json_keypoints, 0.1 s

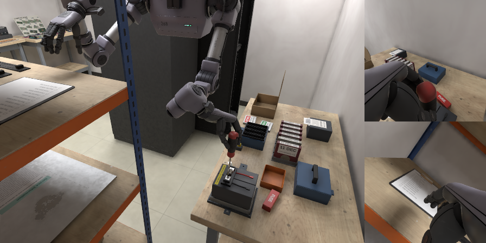R 536 -223 543, 26 -1 -97, 96 5 26, 96, tips 15 -12 123, 26 105 124, 5 106 125, -16 106 122, -40 102 103. L 485 387 277, 29 42 -86, 80 -60 -2, 24, tips 15 -26 124, 22 -65 125, 5 -65 125, -12 -43 56, -28 -40 51. Base. Camera 1144 476 755, -79 -33 -52, -39 92 0
{"right": {"points": [505.3, -221.8, 658.9, 480.2, -226.7, 528.1, 592.2, -220.3, 557.9], "thumb": [15.0, -12.0, 123.1], "index": [25.9, 105.4, 124.4], "middle": [5.0, 106.3, 125.3], "ring": [-16.1, 106.2, 121.7], "little": [-39.7, 102.0, 103.2]}, "left": {"points": [450.1, 337.3, 380.1, 503.0, 374.1, 276.4, 467.5, 400.7, 277.2], "thumb": [15.3, -25.6, 124.1], "index": [22.1, -65.5, 125.1], "middle": [5.0, -64.6, 124.8], "ring": [-11.8, -43.2, 55.8], "little": [-27.7, -39.8, 50.9]}, "base": [0.0, 0.0, 0.000]}

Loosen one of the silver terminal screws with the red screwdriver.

{"right": {"points": [505.0, -221.9, 658.9, 480.0, -226.8, 528.0, 591.9, -220.5, 557.8]}, "left": {"points": [448.6, 337.8, 387.2, 496.0, 378.2, 283.5, 472.6, 396.2, 284.1], "thumb": [19.2, -62.8, 109.1], "index": [20.2, -45.0, 117.5], "middle": [5.0, -46.6, 116.5], "ring": [-11.7, -43.2, 55.8], "little": [-27.5, -39.9, 50.9]}, "base": [-0.1, 0.0, 0.000]}
